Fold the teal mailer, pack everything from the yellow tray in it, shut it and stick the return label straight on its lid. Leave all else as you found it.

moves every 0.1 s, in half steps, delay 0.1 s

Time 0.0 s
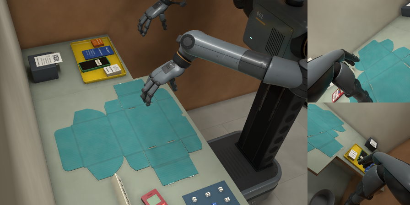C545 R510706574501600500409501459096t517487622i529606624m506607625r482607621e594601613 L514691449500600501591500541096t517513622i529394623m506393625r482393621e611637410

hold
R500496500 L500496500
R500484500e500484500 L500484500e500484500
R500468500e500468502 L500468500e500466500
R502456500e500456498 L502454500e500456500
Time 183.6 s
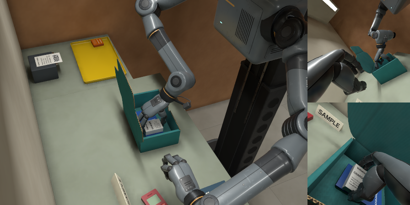C545 R509739452501600500405501467067t516504624i527587625m506587625r486542556e501660540 L523710382467571563534571438030t517476624i526430625m506430625r487460567e608660385

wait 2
Rt501511500i500496500m500494499
Rt500501500i500499500m500499500
Rt500499500i500501500m500501500
Rt500499500i500502500m500502500
Rt500498500i500502500m500502500
Rt500498500i500503500m500503500
Rt500493500i501508500m500509500r500499503
Rt500495500m500508500r500499505
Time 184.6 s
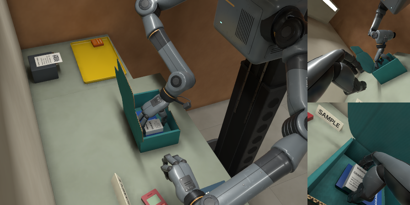C545 R509739452501600500405501467073t516501624i528590625m506590625r486542556e501660540 L523710382467571563534571438030t517476624i526430625m506430625r487460567e608660385

R500498500r500499505
Rr500499506
Rt501500500r500499505
Rr500499504
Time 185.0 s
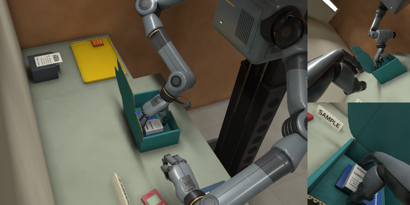C545 R509739452501600500405501467085t516496624i528597625m506598625r487541562e501660540 L523710382467571563534571438030t517476624i526430625m506430625r487460567e608660385

Rr500500503
hold
R500498500
R500496500
R500492500
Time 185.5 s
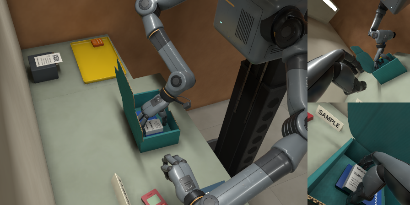C545 R509738452501600500405501467085t517496624i528597625m506598625r487540567e501660540 L523710382467571563534571438030t517476624i526430625m506430625r487460567e608660385

R500486502
R502470500
R506446500
R504426507e484466513
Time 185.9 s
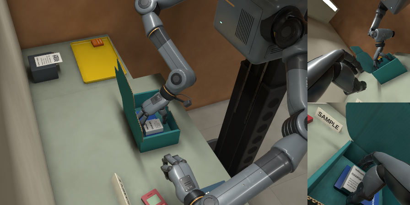C545 R509735452501600500406501467085t517496624i528597625m506598625r487540567e501658541 L523710382467571563534571438030t517476624i526430625m506430625r487460567e608660385

R499420527e480458530
R487436552e482460555
R473472580e489468582
R467496599500500500500e497468600
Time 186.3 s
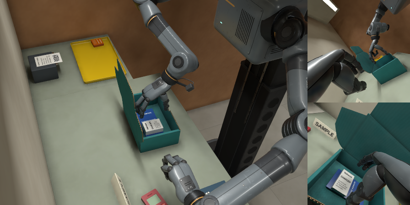C545 R509719458501600500406501467086t517496624i528597625m506598625r487540567e497651548 L523710382467571563534571438030t517476624i526430625m506430625r487460567e608660385

R466500607
R467498605
R466500603e527462606
R464502600e533452599
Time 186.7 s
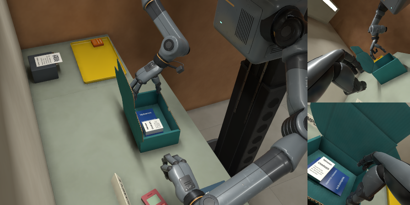C545 R501718480501600500406501467086t517496624i528597625m506598625r487540567e498644572 L522710382467571563534571438030t517476624i526430625m506430625r487460567e608660385

R464500600e542448595
R464498600e551446591
R464500602
R464502602
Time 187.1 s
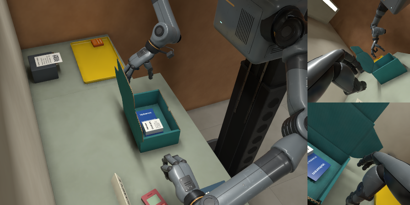C545 R493718502501600500406501467086t517496624i528597625m506598625r487540567e507633593 L523710382467571563534571438030t517476624i526430625m506430625r487460567e608660385

R464502602
R462502602t500501500m500499500
R460502599500498500500
R457502596t500502500i500499500
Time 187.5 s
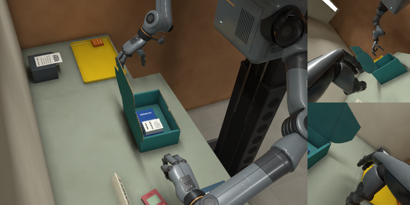C545 R485719524501600500406501467085t517496624i528597625m506598625r487540567e522621608 L523710382467571563534571438030t517476624i526430625m506430625r487460567e608660385

R451504595500496500500t500506501i500497500m500497500r500500498
R447506594t500501500i500499500m500499500r500499500
R444506591500496500500t500505500i500498500m500497500r500500499
R442506588t500499499m500499500r500500501
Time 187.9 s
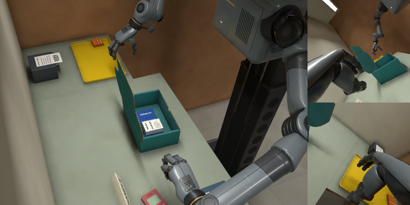C545 R474719545501600500407501465079t517500624i528595625m506596625r487540566e532613613 L523710382467571563534571438030t517476624i526430625m506430625r487460567e608660385

R444506589500496500500t500502500i500498500m500498500
R456504575t500499500
R474500547
R485500525
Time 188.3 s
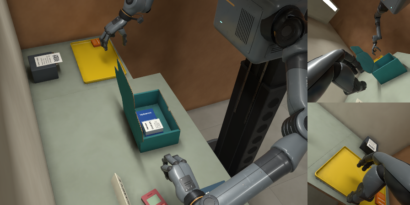C545 R463721563501600500408501462077t517501624i528594625m506594625r487540567e535611614 L523710382467571563534571438030t517476624i526430625m506430625r487460567e608660385

R488500515
R488502514500498500500
R490502516
R489500518
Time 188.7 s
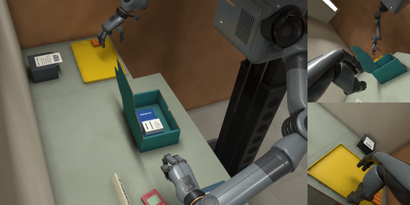C545 R460721568501600500408501461077t517500624i528594625m506594625r487540567e535611614 L523710382467571563534571438030t517476624i526430625m506430625r487460567e608660385

R489500518
R490502516
R489502518
R490502516e501508502
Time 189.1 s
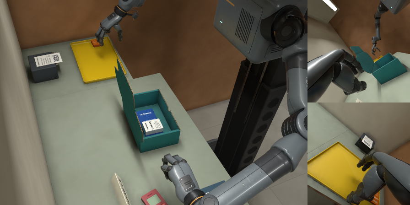C545 R457721572501600500408501461077t517500624i528594625m506594625r487540567e535612614 L523710382467571563534571438030t517476624i526430625m506430625r487460567e608660385

R489502518500498502500t500502500i500499500m500499500e507514506 Le502502500
R490502524t500507501i500497501m500496500r500500498e508516508 Le500502502
R486498523t500502500i500499500m500498500r500500499e508514508
R484498523t500507500i500496500m500496500r500500498e507514506
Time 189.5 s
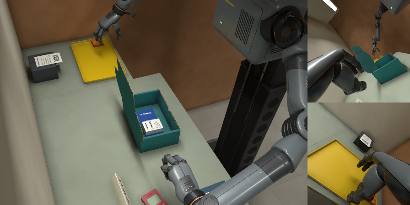C545 R455722576501600501408501460074t517502624i528593625m506593625r487540566e535614615 L523710382467571563534571438030t517476624i526430625m506430625r487460567e608660385

R486500523500498500500t500497499i500500499m500501500r500500501
R486500523
R484500523i500502500
R483502527t500499500i500501500
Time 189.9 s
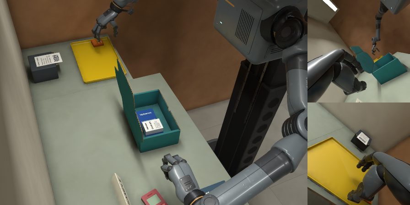C545 R452721581501600500409501459071t517504624i528591625m506591625r487540566e536616616 L523710382467571563534571438030t517476624i526430625m506430625r487460567e608660385

R469504550500498500500i500499500
R454510577500496500500t500501500i500499500
R451524580500496500500i500499500m500499500
R457538570
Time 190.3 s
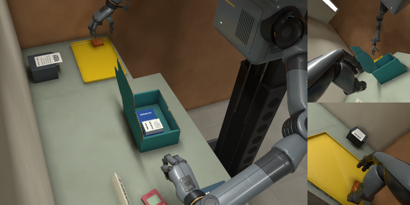C545 R445722592501600500409501458073t517502624i528591625m506592625r487540566e536623617 L523710382467571563534571438030t517476624i526430625m506430625r487460567e608660385

R473530541500498502500
hold
R502498500502500500500
R502496499
